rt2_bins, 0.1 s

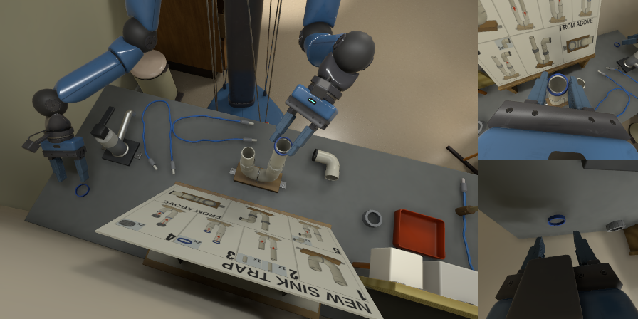R 595 -573 63, 70 -5 -72, 8 100 0, 59. L 624 38 280, 57 -57 -59, -76 -65 -10, 40. Base. Camera 850 -79 767, -37 3 -93, 6 100 0

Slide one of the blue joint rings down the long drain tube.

0 128 128 128 128 128 128 95 128 128 127 130 122 128 146 128 128 128
